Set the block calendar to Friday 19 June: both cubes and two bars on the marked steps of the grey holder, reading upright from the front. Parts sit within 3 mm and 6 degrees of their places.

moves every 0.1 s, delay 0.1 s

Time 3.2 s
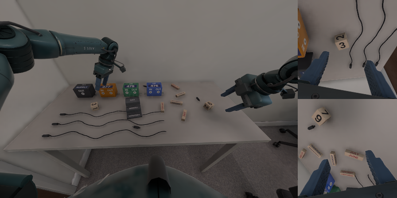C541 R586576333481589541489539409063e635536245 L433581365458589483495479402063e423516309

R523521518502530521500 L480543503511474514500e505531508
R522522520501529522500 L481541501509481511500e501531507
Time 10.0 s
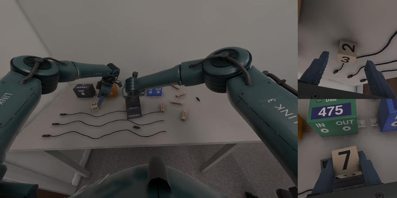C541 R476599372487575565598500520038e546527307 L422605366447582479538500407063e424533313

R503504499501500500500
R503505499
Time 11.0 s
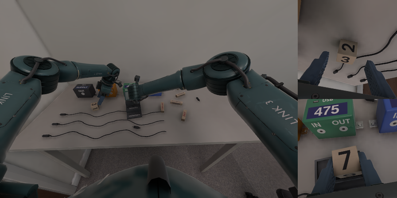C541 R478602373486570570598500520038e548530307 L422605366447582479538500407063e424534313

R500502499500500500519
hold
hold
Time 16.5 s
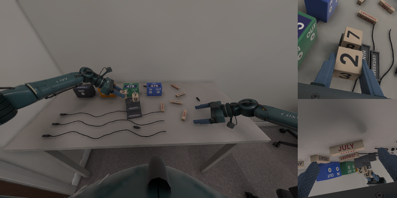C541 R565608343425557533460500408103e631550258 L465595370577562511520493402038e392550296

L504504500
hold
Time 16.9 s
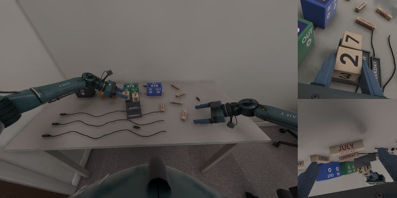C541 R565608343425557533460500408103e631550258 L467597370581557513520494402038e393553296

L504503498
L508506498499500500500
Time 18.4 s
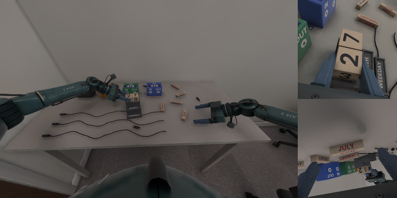C541 R565608343425557533460500408103e631550258 L471602369580558516520499402038e393555296

hold
hold
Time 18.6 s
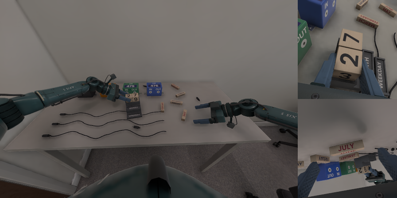C541 R565608343425557533460500408103e631550258 L471602369580558516520499402041e393555296

hold
hold
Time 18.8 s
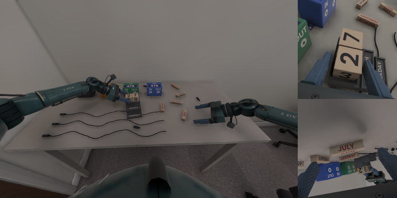C541 R565608343425557533460500408103e631550258 L471603369580558516520499402057e393555295

hold
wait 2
R495504503e498499505 L496492499
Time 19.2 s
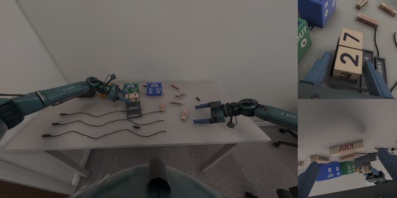C541 R565608343425557533460500408103e631550258 L471602369580558516520499402057e393555296

R490508506e495501512 L492483499
R485512508 L488470498
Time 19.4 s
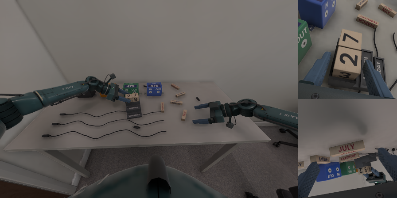C541 R563609344425557533460500408103e630550259 L470601369580558516520499402057e393555295

R482514508 L488461497
R482514508 L486453495499500500500
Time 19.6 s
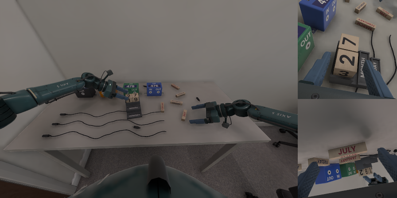C541 R560611346425557533460500408103e629551262 L467594368580558516520499402057e391552294

R485511507 L484451493498499500500
R490507504 L475457488496498499500
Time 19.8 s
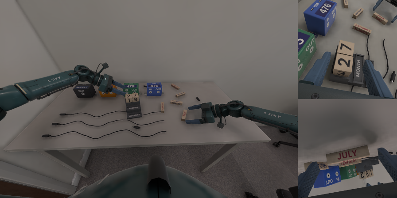C541 R556614347425557533460500408103e627552265 L465584367580558516520498402057e388548292

R495504502500500500463 L467467483495497499500
R498502501 L459478479494496499500
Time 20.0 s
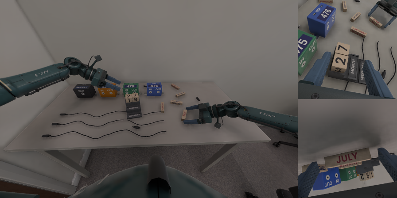C541 R554615348425557533460500408103e626553267 L459576365580558515522495403057e385544289

L457486478494496499500
L460493481495497499500
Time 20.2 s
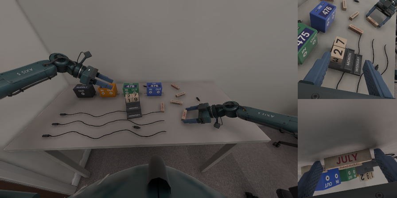C541 R554616348425557532460500408086e626554268 L450571360580558516525491404057e381543283

L468497485497498499500
L479498490
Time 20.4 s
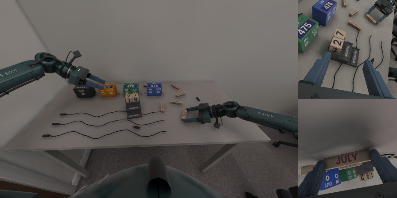C541 R554616348425557533460500408078e626554268 L442570356580558516527488405057e377542277

R500500500 L488499494
L496499498
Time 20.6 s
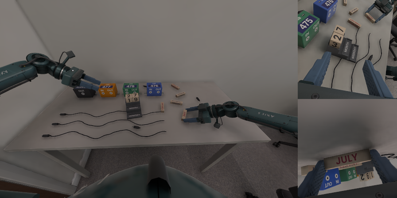C541 R554616348425557532460500408077e626554268 L438570354580557516528487405057e375542274

hold
hold
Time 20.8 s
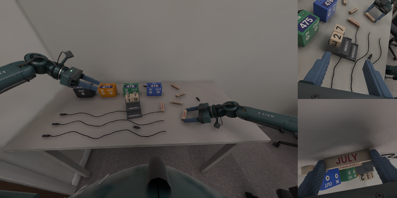C541 R554616348425557532460500408077e626554268 L438569354580558516528487405057e374542273

R499494500
R497485501502499499500
R488473502508495493500
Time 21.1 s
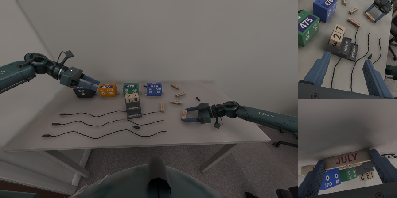C541 R554615348425557532460500408077e626554267 L438569354580558516528487405057e375542273

R476467503514490487500
R466469504519486482500e492469519
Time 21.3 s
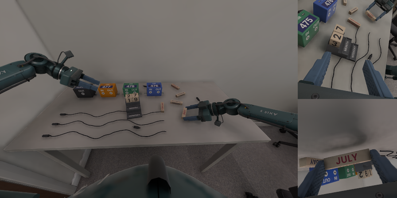C541 R552610348426559533463506407077e626551268 L438569354580558516528487405057e374542273

R462476504521483479500e485467526 Le500501500
R459482504521481478500e479466530 Le499496501
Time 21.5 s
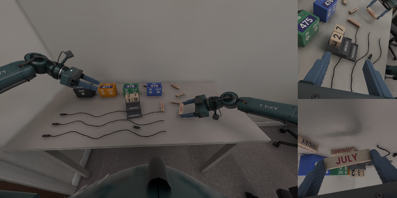C541 R545603349431563534473522406077e625545271 L438569354580558516528487405057e375542273

R460487505520480478500e473466532
R460490505520479478500e467466533
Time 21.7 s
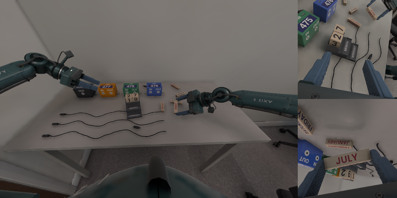C541 R537599350437569536491539408077e621537277 L438569354580558515528487405057e375541273

R460492505519479477500e464469531
R461494505518479477500
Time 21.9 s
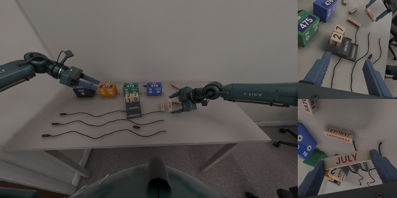C541 R529597351443573537512552415077e614530284 L438569354580558516528487405057e375541273

R461495505517478476500
R461496505516477476500
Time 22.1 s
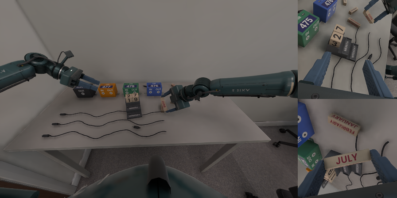C541 R520596352450577539533559426077e606525291 L438569354580558516528487405057e375541273

R460497505514476476500
R461498505513476477500e447483519
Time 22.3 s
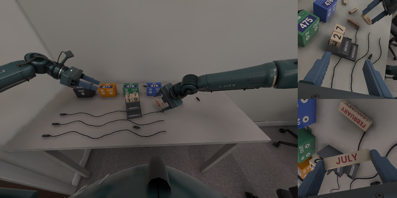C541 R512595353457581540555559440077e596521296 L438569354580558516528487405057e375541273

R461499505512476476500
R462502504511476476500
